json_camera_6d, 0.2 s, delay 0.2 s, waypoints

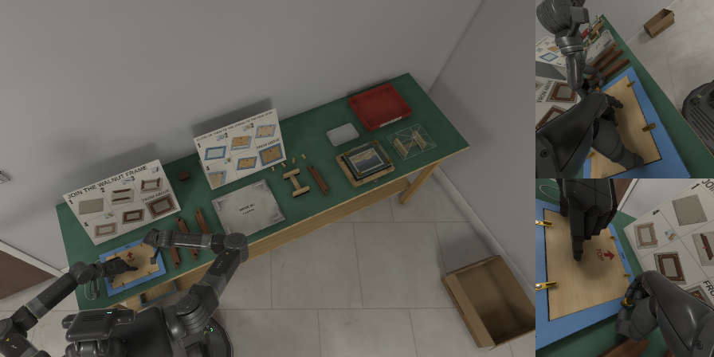R -518 315 1736, 0 45 89, -93 -33 17, 10, tips 17 29 107, 17 65 108, 6 43 74, -10 41 66, -22 39 59. L -639 427 1665, -2 46 89, -88 42 -23, 69, tips 15 11 122, 15 -103 124, 6 -44 74, -10 -40 66, -21 -39 60. Base. Camera 1709, 1 -46 -89
{"right": {"position": [-0.518, 0.315, 1.736], "rotation": [-0.373, 0.826, -0.422, -0.928, -0.333, 0.168], "gripper": 0.010, "thumb": [0.017, 0.029, 0.107], "index": [0.017, 0.065, 0.108], "middle": [0.006, 0.043, 0.074], "ring": [-0.010, 0.041, 0.066], "little": [-0.022, 0.039, 0.059]}, "left": {"position": [-0.639, 0.427, 1.665], "rotation": [0.484, 0.782, -0.392, -0.875, 0.424, -0.233], "gripper": 0.069, "thumb": [0.015, 0.011, 0.122], "index": [0.015, -0.103, 0.124], "middle": [0.006, -0.044, 0.074], "ring": [-0.010, -0.040, 0.066], "little": [-0.021, -0.039, 0.060]}, "base": [0.000, 0.000, 0.000]}

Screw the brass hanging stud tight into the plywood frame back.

{"right": {"position": [-0.520, 0.318, 1.737], "rotation": [0.557, 0.740, -0.377, -0.830, 0.495, -0.256], "gripper": 0.011, "thumb": [0.016, 0.029, 0.107], "index": [0.018, 0.066, 0.108], "middle": [0.007, 0.045, 0.077], "ring": [-0.010, 0.041, 0.066], "little": [-0.021, 0.039, 0.060]}, "left": {"position": [-0.643, 0.437, 1.676], "rotation": [0.493, 0.774, -0.397, -0.869, 0.419, -0.263], "gripper": 0.054, "thumb": [0.019, 0.009, 0.123], "index": [0.014, -0.091, 0.126], "middle": [0.007, -0.044, 0.074], "ring": [-0.010, -0.040, 0.067], "little": [-0.022, -0.038, 0.060]}, "base": [0.000, 0.001, 0.000]}
